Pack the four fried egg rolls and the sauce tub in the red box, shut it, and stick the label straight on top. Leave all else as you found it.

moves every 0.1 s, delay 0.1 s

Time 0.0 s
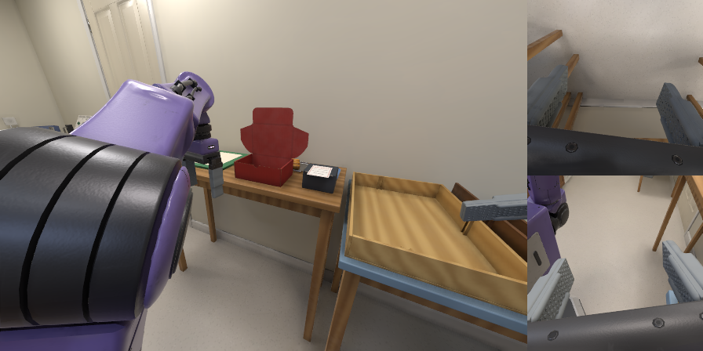C521 R561534285412533533525474593094e608537185 L462550351500600500419500558094e476515270 E536522

hold
R500499500 L500499500
R500497500e500497500 L500497500e500497500
R500493500e500493500 L500493500e500493500
R500489500e500488500 L500489500e500488500
R500485500e500484500 L500485500e500484500
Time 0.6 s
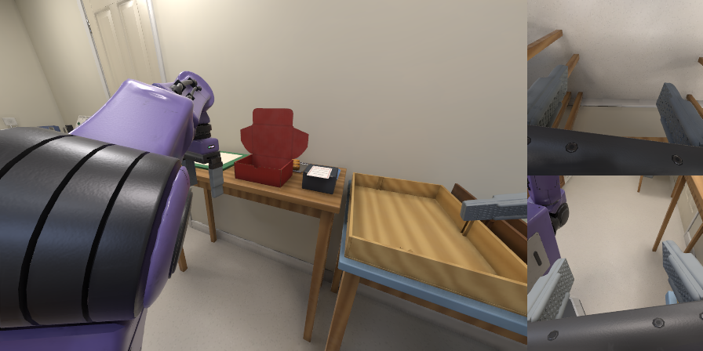C521 R561534285412533533525474593094e608537185 L462550351500600500419500558094e476515270 E536522

R500481500e500481500 L500481500e500480500
R500477500e500477500 L500477500e500477500
R500473500e500475500 L500473500e500475500
R500470500e499473500 L500470500e499474501
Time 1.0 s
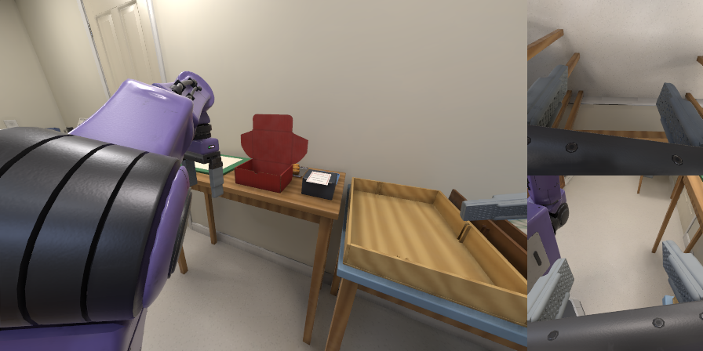C521 R561534285412533533525474593094e608538185 L462550351500600500419500558094e476516270 E536522

R500468500e499473501 L500468500e498473501
R500469500e499473501 L499470500e498473501
R499472500e500473500 L499472500e499473500
R499473500e500473500 L500473500e500473500
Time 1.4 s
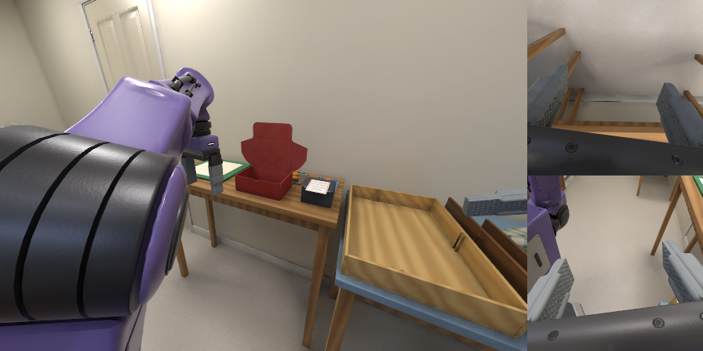C521 R561532285412533533525474593094e607537186 L462548351500600500419500558094e475516271 E536522

R500474500e500473500 L500473500e500473500
R500473500e500473500 L500473500e500473500
R500473500e500473500 L500473500e500473500
R500473500e500473500 L500473500e500473500
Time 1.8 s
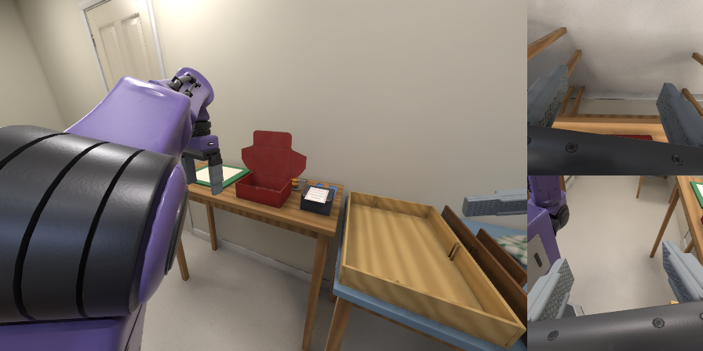C521 R561532285412533533525474593094e607537186 L462548351500600500419500558094e475516271 E536522

R500474500e500474499 L500474500e500474500
R500475500e500475499 L500475500e501474500
R500474499e500474500 L500474500e500474500
R500474500e500474500 L500474500e500474500
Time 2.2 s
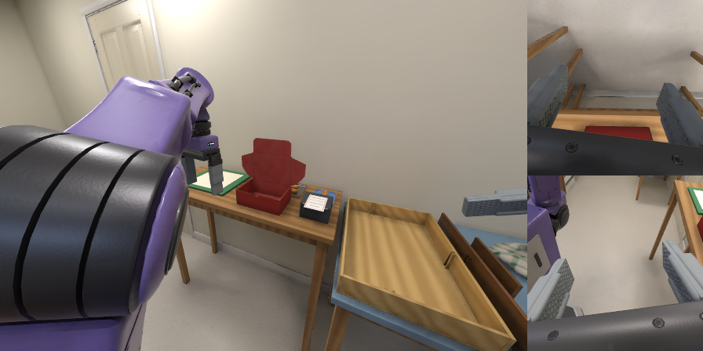C521 R561532285412533533525474593094e607536186 L462548351500600500419500558094e475514271 E536522

R500474500e500474500 L500474500e500474500
R500473500e500474500 L500474499e500474500
R500474500e500474500 L500474500e500474500
R500474500e500474500 L500474500e500474500
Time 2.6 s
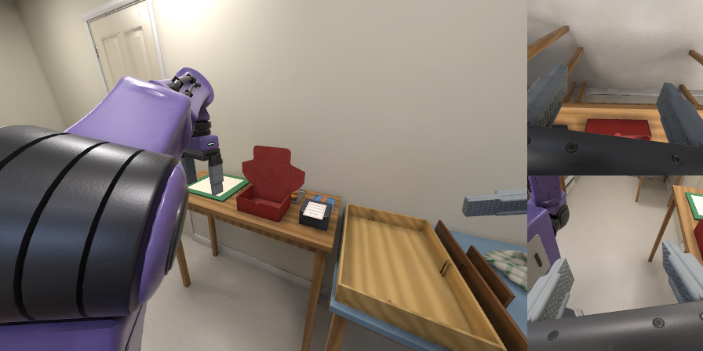C521 R561532285412533533525474593094e607536186 L462548351500600500419500558094e475514271 E536522

R500475500e500474500 L500475500e500474500
R500475500e500474500 L500475500e501474500
R500474500e500474500 L500474500e500474500
R500474500e500474500 L500474500e500474500
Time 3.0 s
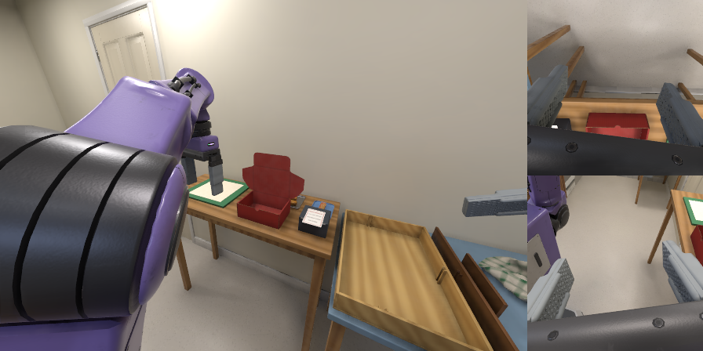C521 R561533285412533533525474593094e607536186 L462548351500600500419500558094e475514271 E536522

R500474500e500474500 L500474500e500474500
R499474500e500474500 L500474500e500474500
R499475500e500474500 L500474500e500474500
R500474500e500474500 L500474500e500474500
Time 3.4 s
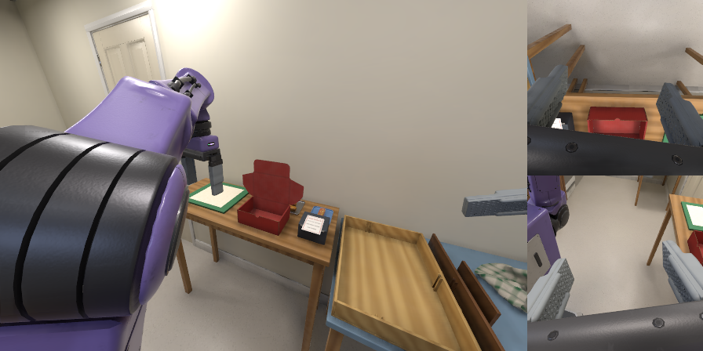C521 R561532285412533533525474593094e607536186 L462548351500600500419500558094e475514271 E536522

R500473500e500474500 L499473500e500474500
R500473499e500474500 L499473500e500474500
R500473499e500474500 L500474500e500474500
R500474500e500474500 L500475500e500474500
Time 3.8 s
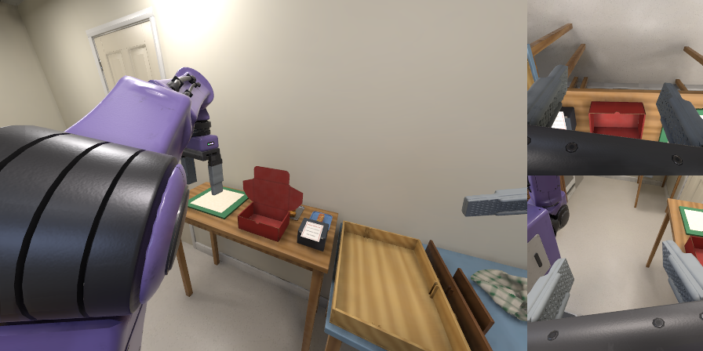C521 R561532284412533533525474593094e607536186 L462548351500600500419500558094e475514271 E536522

R500475500e500474500 L500475500e500474499
R500475500e500474500 L500474500e500474499
R500474500e500474500 L500473500e500474500
R500474500e500474500 L500474499e500474500
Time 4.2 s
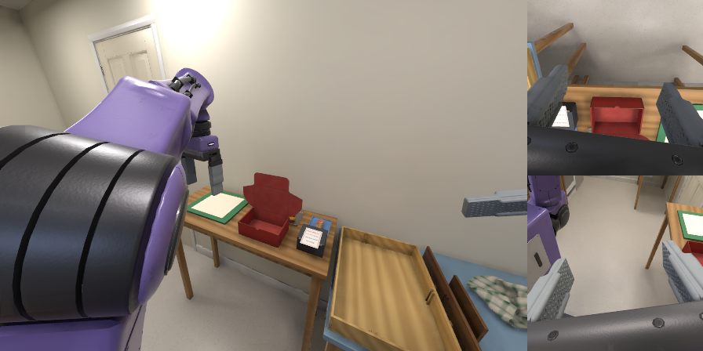C521 R561533284412533533525474593094e607537185 L462548351500600500419500558094e475516271 E536522

R500474500e500475500 L500475499e501474500
R500474500e500474500 L500475500e500474500
R500474500e500474500 L500474500e500474500
R500476500e501475499 L500476500e501474500
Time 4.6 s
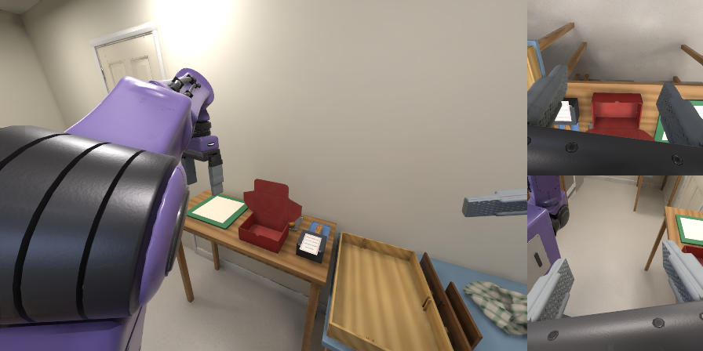C521 R561532285412533533525474593094e607537186 L462548351500600500419500558094e475516271 E536522

R499480500e501476499 L500479500e503475499
R500484500e501480499 L500484500e503479499
R500488500e501485499 L500488500e501485500
R500492500e500491500 L500492500e500491500
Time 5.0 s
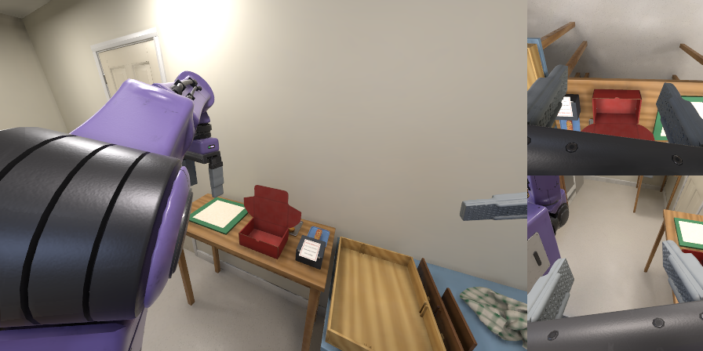C521 R561534285412533533525474593094e608537185 L462550351500600500419500558094e476515271 E536522

hold
R500498500
hold
hold
hold
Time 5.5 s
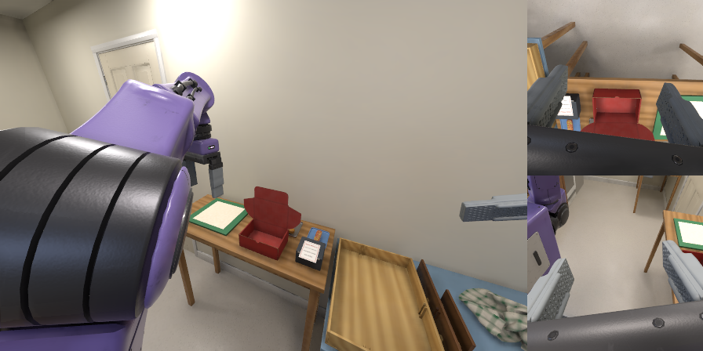C521 R561534285412533533525474593094e608537185 L462550351500600500419500558094e476515270 E536522

R500498500501500501500
R501495502503501504500
R503491504506502507500
R506486507510503511500
R510481510514505515500
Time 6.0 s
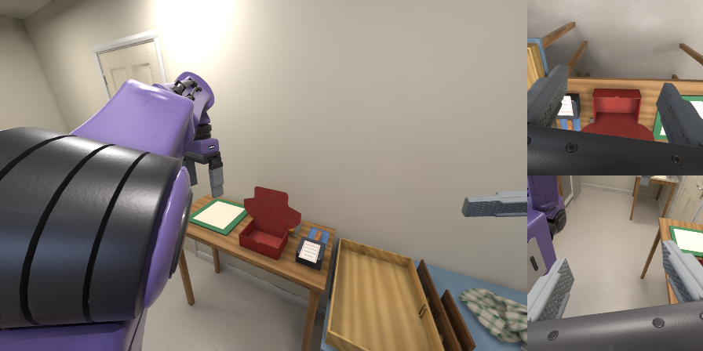C521 R561532285411527535527471592094e608538185 L462550351500600500419500558094e476515270 E536522

R517477513517508519500
R525476515519512521500
R536475516521517523500
R548477517521522524500
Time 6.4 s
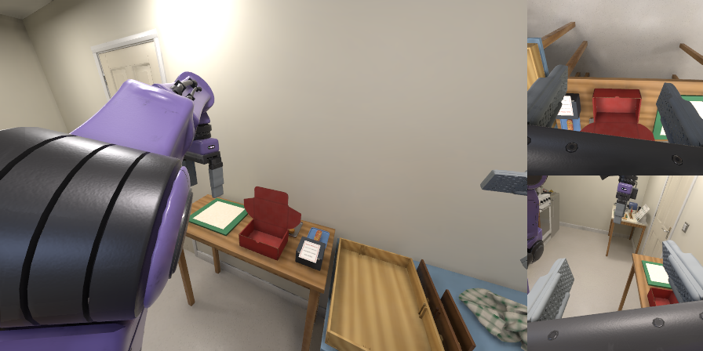C521 R567525290412499547544461581094e612544183 L462550351500600500419500558094e476515270 E536522

R561482518519528524500e516538483
R574492518516533522500e515542481
R586505516511538520500e512545477
R594522512504542517500
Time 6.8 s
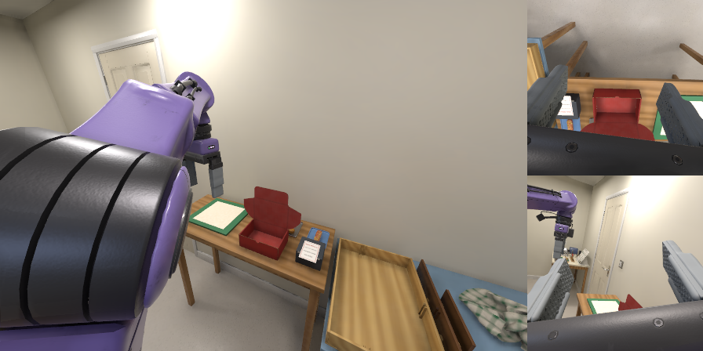C521 R589519296437465569577462551094e618556178 L462550351500600500419500558094e476515270 E536522

R597540506497544515500
R596558498489543512500
R590577490480540509500
R579592481472536506500
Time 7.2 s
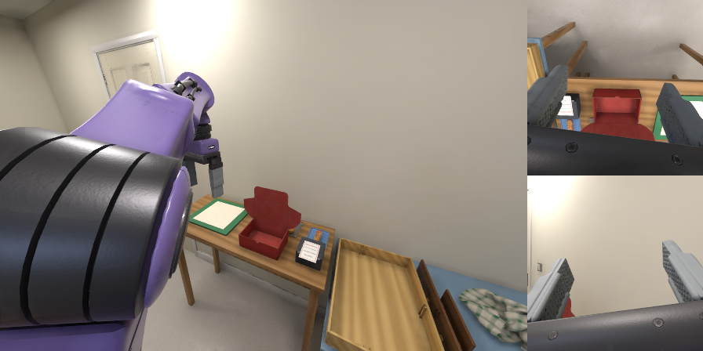C521 R622533298485461591597478507094e619571168 L462550351500600500419500558094e476515270 E536522

R564603472466530504500
R547609463462522502500e480532463 Le500500500
R531607458460514503500e478526465
R519596456461505505500e480516471
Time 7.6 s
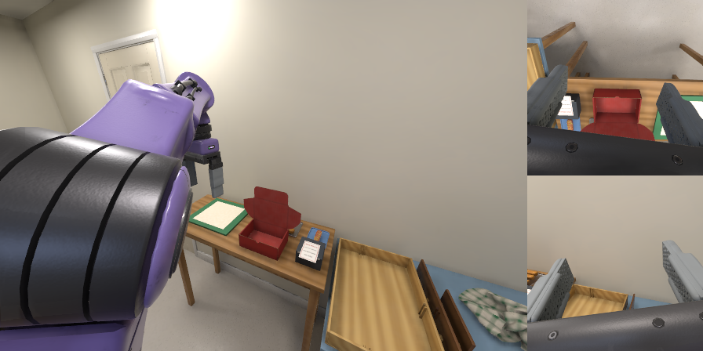C521 R645573286521505598596479480094e612586152 L462550351500600500419500558094e476515271 E536522

R509580456465499507500e483509478
R498567457470493509500e485504482
R488555459474488510500e486501483
R480543461479485510500
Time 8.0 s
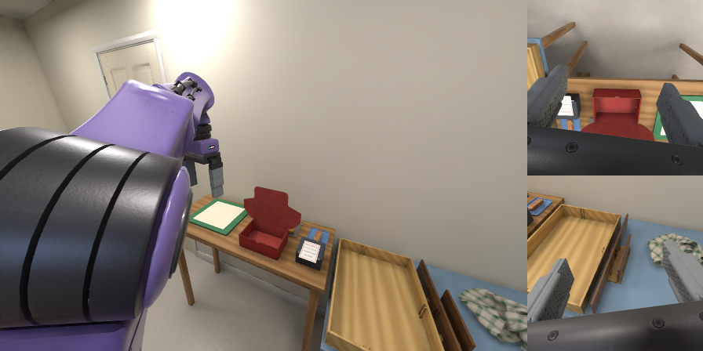C521 R646599271514542589598483492094e606588145 L462550351500600500419500558094e476515270 E536522

R475531464484483509500
R474522468489482509500e490500490
R475514473493483508500e491498491
R478508478495486507500e493497493
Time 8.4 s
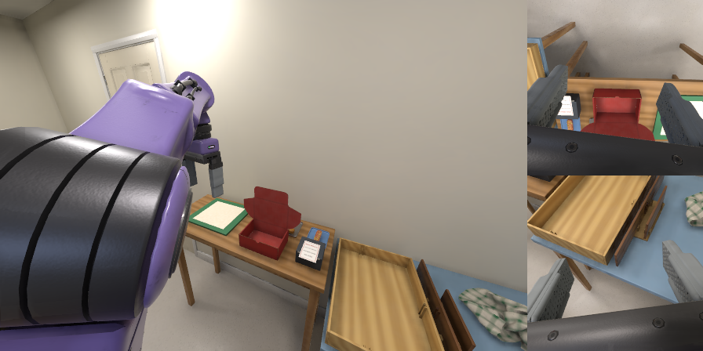C521 R638608260494556583599493512094e603589141 L462550351500600500419500558094e476515271 E536522

R482504483497489505500e495499496
R487502488498491504500e497499497
R492500493
hold
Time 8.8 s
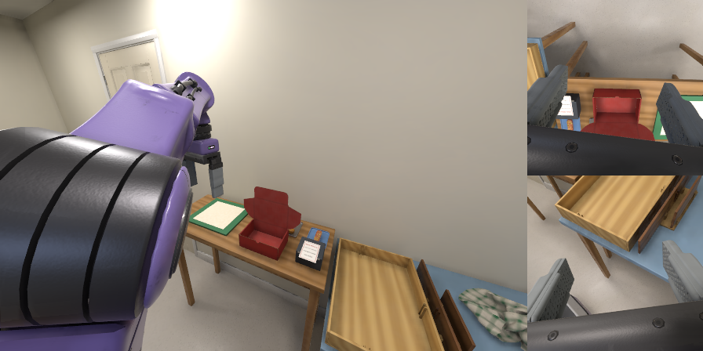C521 R632610254480558579597499525094e600589139 L462550351500600500419500558094e476515271 E536522

hold
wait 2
R500500500 L502503502
L506509506499500498500
L514519512497501497500e497500512
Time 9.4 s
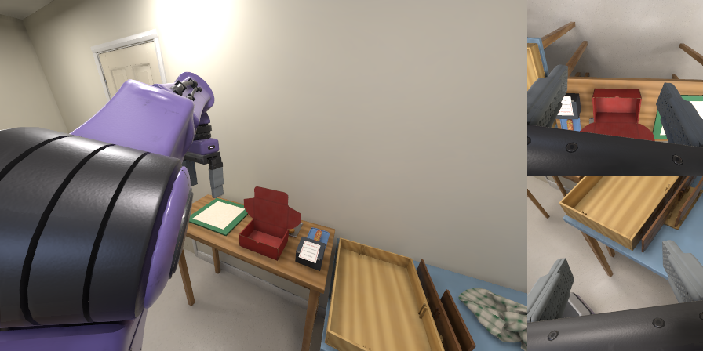C521 R631610254479558579597500526094e600588139 L462550351500600500419500558094e476515271 E536522

L522531519495502495500e494501519
L531543524494502493500e493502525
L539555526493501490500e492503531
L548565525492501488500e491505537
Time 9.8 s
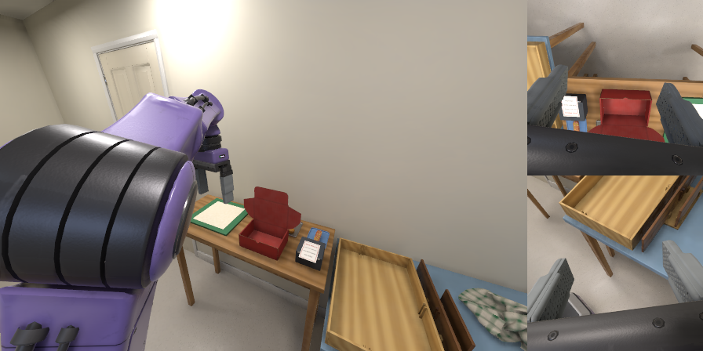C521 R631609254479558579597500526094e600588139 L470562358506600494420509560094e474515279 E536522

L557574522490500485500e489508543
L566581517489499483500e486513548
L573584510487497480500e484517551
L580584501486494478500e481522553
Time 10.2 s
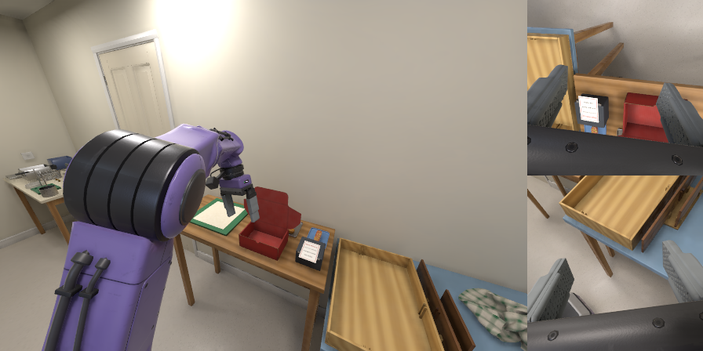C521 R631610254479558579597500526094e600588139 L487584364521596483423526558094e471518291 E536522

L585579493485491476500e478527554
L588570486484487475500e475533553
L589557482484483474500e471538552
L587541482483479473500e467543549
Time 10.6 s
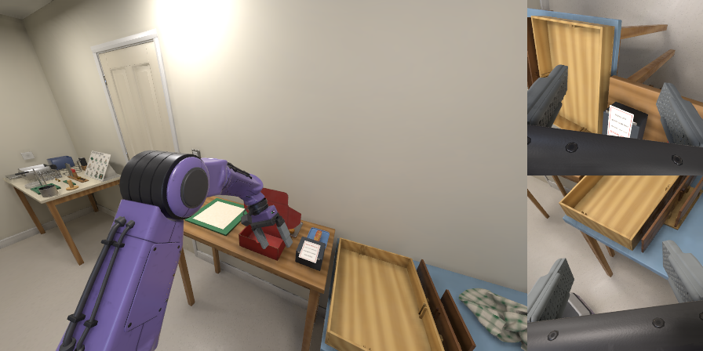C521 R631610253479558579597500526094e600588139 L516612363546583470429555544094e465527310 E536522

L581524488482475473500e463547545
L571506498481471474500e459551539
L558491512480466475500e455554533
L543480527478461477500e452554525
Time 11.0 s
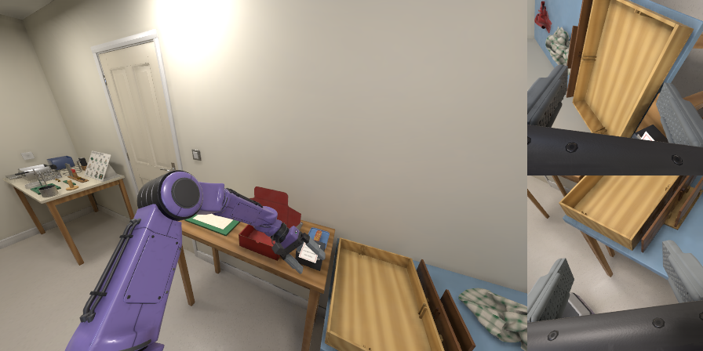C521 R631610254479558579597500526094e600588139 L544623358576558471443581511094e454543326 E536522

L526474539474457480500e452553518
L509474547469454484500e452549510
L493478549464453488500e456544504
L479484547461455490500
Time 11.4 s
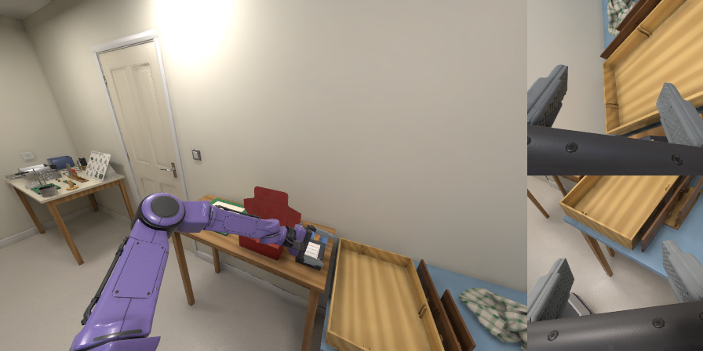C521 R631609254479558579597500526094e600588139 L557616369595533500470588463094e439560333 E536522

L468489543460457491500
L460493538461460492500
L453497534463463494500
L449498529466466494500e469521488
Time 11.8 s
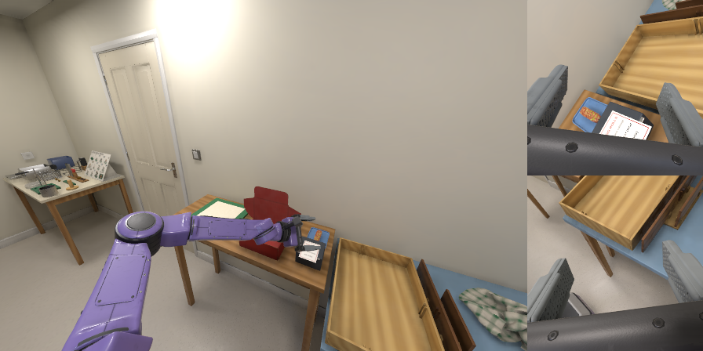C521 R631609254479558579597500526094e600588139 L548611384589531534509561421094e425572332 E536522

L448500523469468495500e472516487
L449501517473471496500e473514486
L451501512476474497500e476510486
L455501508479478497500e479509487
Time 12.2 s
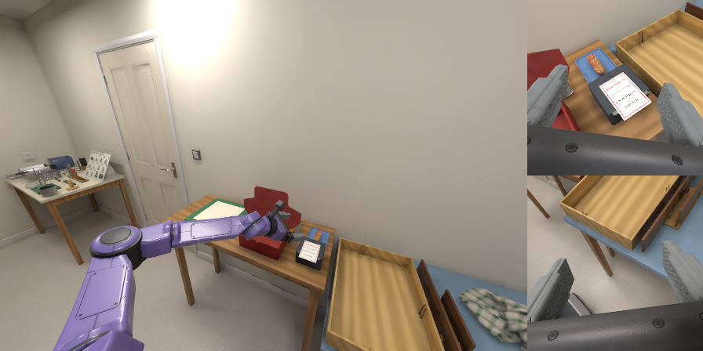C521 R631609254479558579597500526094e600588139 L528611394572545553549523416094e413579326 E536522

L461502505482481498500e483507489
L468502502486485498500e488505491
L476501501489488499500e491502493
L483500500493492499500e493502495
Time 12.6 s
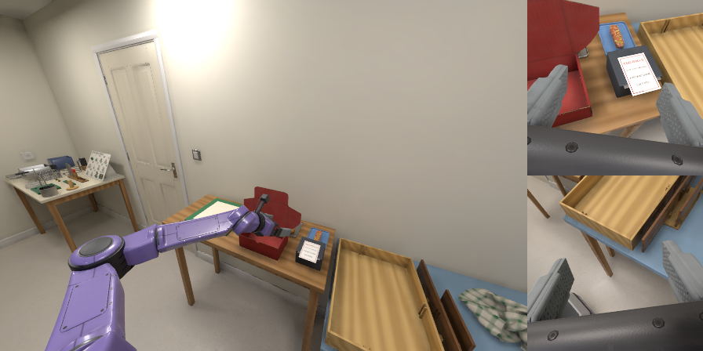C521 R631610254479558579597500526094e600588139 L516612395562554557566505425094e408581323 E536522

L491499500496495500500
L496500500
hold
hold
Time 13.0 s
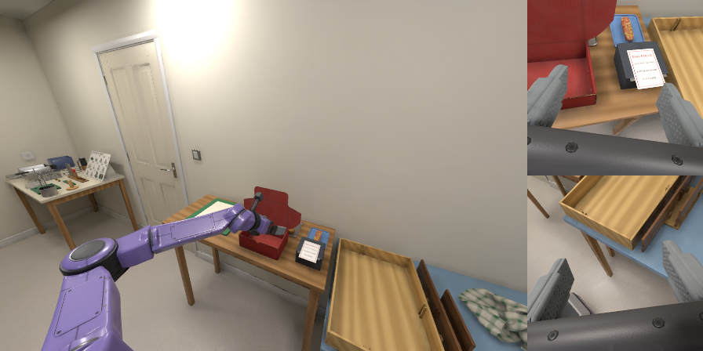C521 R631610254479558579597500526094e600588139 L511612395557557558571500430094e406582322 E536522

E493506
E470525
E438552
E406579
E389593
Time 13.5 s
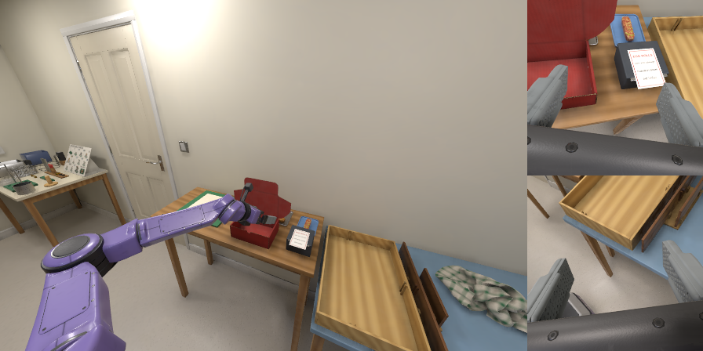C526 R628608266471558577594500535094e608587149 L495610396551557564578500437094e398580313 E530526

E391591
E414572
hold
hold
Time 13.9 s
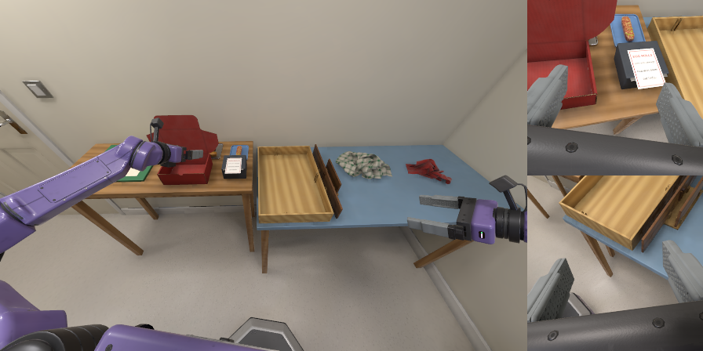C549 R596599324440558555568500574094e631578211 L418601380517557580598500479094e369571261 E503549

hold
hold
hold
hold
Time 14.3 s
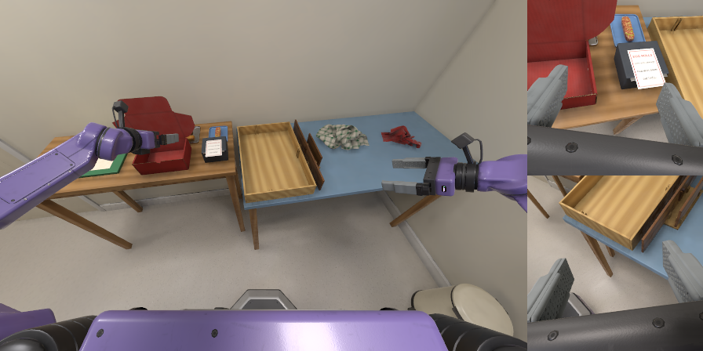C551 R591598330437558552564500577094e632577218 L411600376513557581599500484094e368570256 E500552

hold
B500500501
B500500506
B501500515
B501500525
L498501500 B502500534
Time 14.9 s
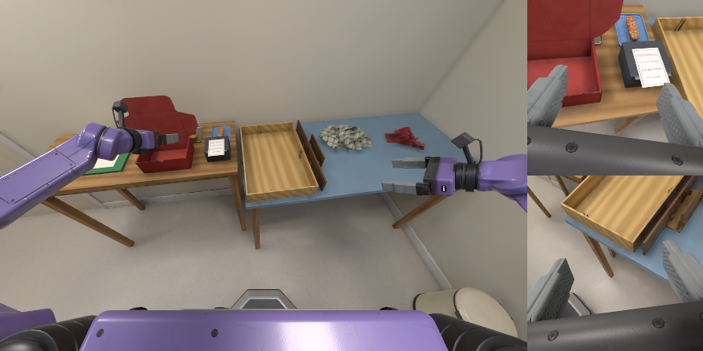C551 R591598330437558552564500577094e631577217 L411600376513557581599500484094e368570257 E500552

R498499501 B502500542
L498500499 B502500550
R499500501500499500500 B502500557
R499500500 B503500564
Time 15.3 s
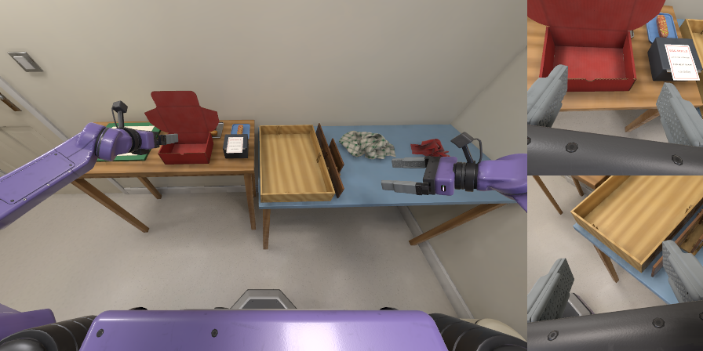C551 R591598330437558552563500577094e632577218 L410600376513557581599500484094e368570255 E500552

B503500570
L499500500 B504500575
B504500579
B504500583
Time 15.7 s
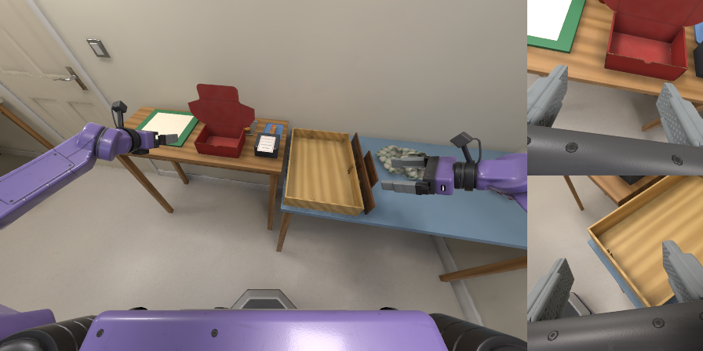C551 R590598330437558552563500578094e632577215 L410600376513557581599500484094e369570259 E500552

B503500585
L499500499 B504500586
B504500586
B504500586
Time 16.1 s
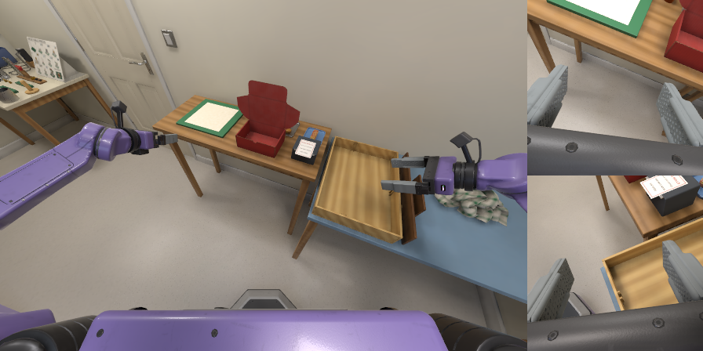C551 R591598330437558552563500578094e632577214 L410600376513557581599500484094e369570259 E500552

B504500585
B504500582
B504500578
B503500573
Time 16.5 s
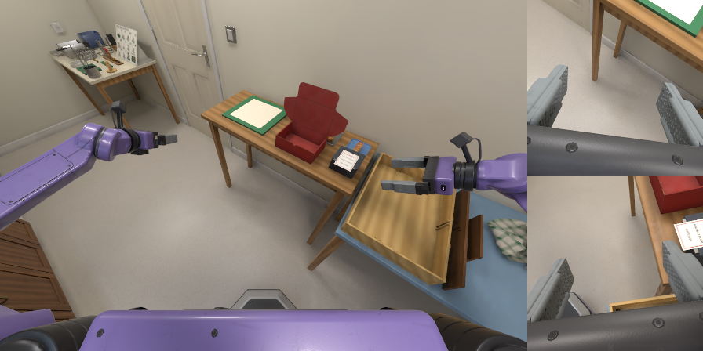C551 R591598330437558551563500578094e632577219 L410601376513557581599500484094e368570255 E500552

L501499500 B503500568
B503500561
B503500554
L501500500 B502500547
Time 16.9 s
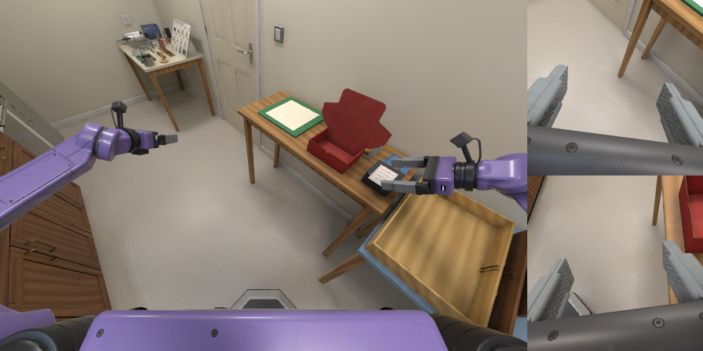C551 R591598330437558551563500578094e632577219 L410600376513557581599500484094e368570255 E500552

L501500500 B502500539
R501500499 L501500500 B502500530
B501500520
L502500501 B500500512
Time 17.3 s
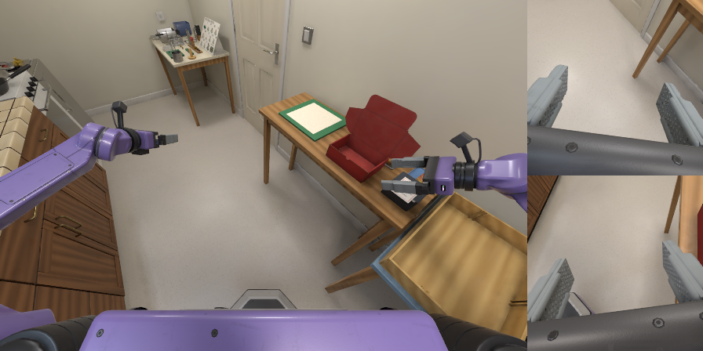C551 R591598330437558552563500578094e632577219 L410600376513557581599500484094e368570255 E500552

R502500499 B502500503
L502499500 B507500496
R501500500 B514500489
B523500483
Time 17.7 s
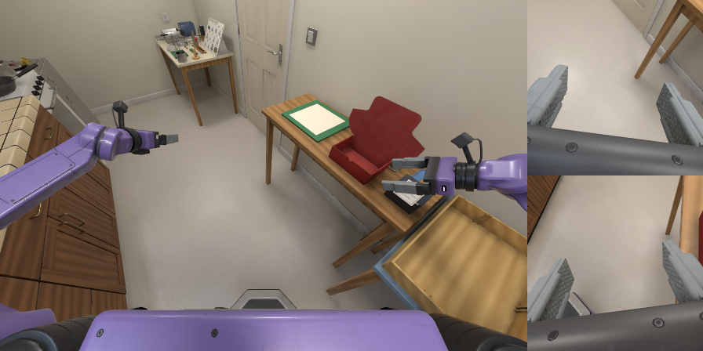C551 R591598330437557552563500578094e632577220 L411600376513557581599500484094e368570257 E500552

B531499478
R501501503500501500500 L501502504 B539499474
B545499470
B552499466
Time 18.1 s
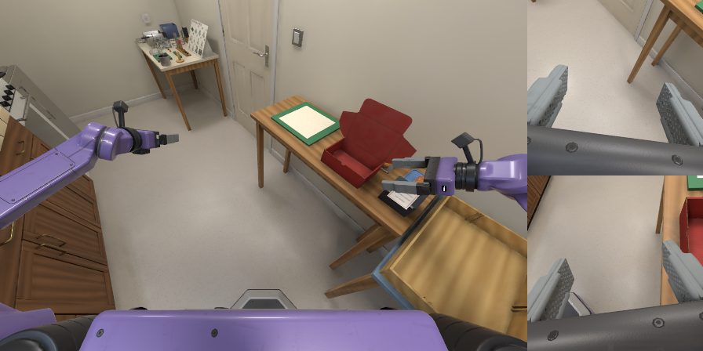C551 R591598330437558552563500577094e632577217 L411600376513557581599500484094e368570252 E500552

B558498460
B563498456
B567497453
R501501501 B570497452
